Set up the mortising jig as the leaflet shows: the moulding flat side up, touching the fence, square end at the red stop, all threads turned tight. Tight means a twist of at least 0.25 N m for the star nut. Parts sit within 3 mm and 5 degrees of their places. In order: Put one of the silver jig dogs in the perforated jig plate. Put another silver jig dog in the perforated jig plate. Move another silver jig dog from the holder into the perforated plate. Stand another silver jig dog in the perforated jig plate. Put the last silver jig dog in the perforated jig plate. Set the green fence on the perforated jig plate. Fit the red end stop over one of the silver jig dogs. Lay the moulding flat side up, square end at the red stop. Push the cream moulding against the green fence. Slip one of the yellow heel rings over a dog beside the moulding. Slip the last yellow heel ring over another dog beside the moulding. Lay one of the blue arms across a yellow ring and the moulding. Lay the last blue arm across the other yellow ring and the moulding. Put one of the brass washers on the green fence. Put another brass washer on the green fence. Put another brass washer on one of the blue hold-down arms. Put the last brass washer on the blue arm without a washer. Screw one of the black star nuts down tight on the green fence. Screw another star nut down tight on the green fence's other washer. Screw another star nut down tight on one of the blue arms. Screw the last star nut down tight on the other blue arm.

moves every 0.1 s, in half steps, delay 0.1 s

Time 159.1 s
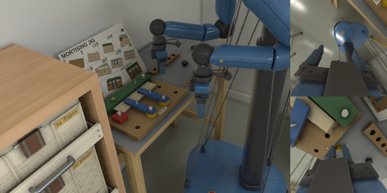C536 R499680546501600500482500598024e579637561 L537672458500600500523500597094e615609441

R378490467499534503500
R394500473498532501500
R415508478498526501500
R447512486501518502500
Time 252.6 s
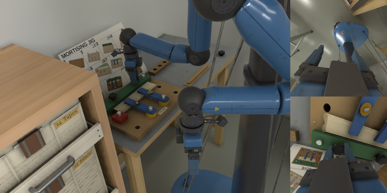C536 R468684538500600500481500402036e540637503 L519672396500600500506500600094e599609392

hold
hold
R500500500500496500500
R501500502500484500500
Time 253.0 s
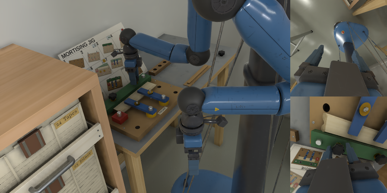C536 R468684537500600500482500402046e540637503 L519672396500600500506500600094e599609392

R501500502500470500500
R500498500500462500500
R500498500500462500500
R500500500500462500500
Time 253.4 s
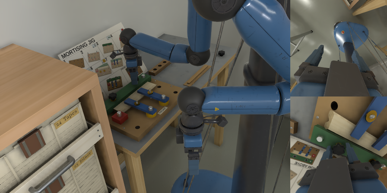C536 R468684538500600500504500400046e540637503 L519672396500600500506500600094e599609392

R500500500500456500500
R500500500500428500500
R500500500500400500500
R500500500499388498500
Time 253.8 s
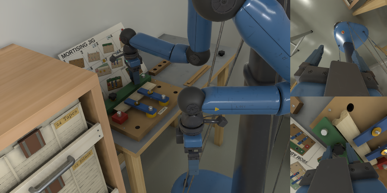C536 R468684538500600500549501413046e540637503 L519672396500600500506500600094e599609392

R500500500499384498500
R500498500500384500500
R500498500500384500500
R500500500500384500500
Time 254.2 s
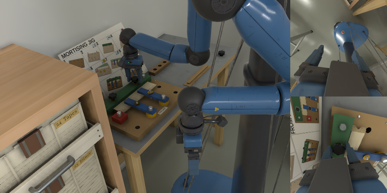C536 R468684538500600500598500481046e540637503 L519672396500600500506500600094e599609392

R500500500500384500500
R500500500500384500500
R500500500500384500500
R500500500499384498500
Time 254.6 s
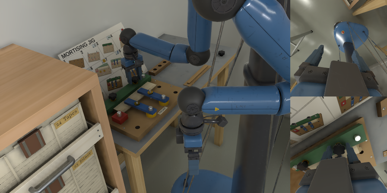C536 R468684538500600500577500563046e540637503 L519672396500600500506500600094e599609392

R500500500499384498500
R500498500500384500500
R500498500500384500500
R500500500500384500500
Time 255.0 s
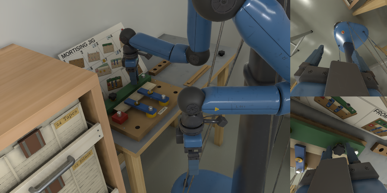C536 R468684538500600500501500600046e540637503 L519672396500600500506500600094e599609392

R500500500500388500481
R500500500500420500500
R500500500500456500500
R500500500500482500500
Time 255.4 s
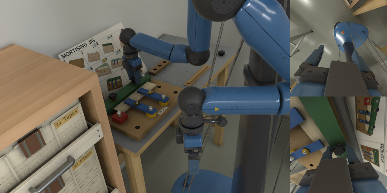C536 R468684538500600500437500577046e540637503 L519672396500600500506500600094e599609392

hold
hold
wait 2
R500500500500540500500
R500500500500582500500
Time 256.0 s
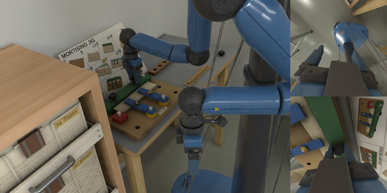C536 R468684538500600500433500574036e540637503 L519672396500600500506500600094e599609392

R500500500500596500500
R500500500500596500500
R500500500500596500500
R500500500500596500500
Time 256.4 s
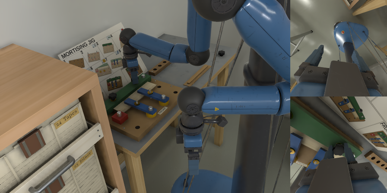C536 R468684538500600500493500600036e539637503 L519672396500600500506500600094e599609392

R500500500500598500500
R502500499500596500500
R501500497500596500500
R499500498500598500500
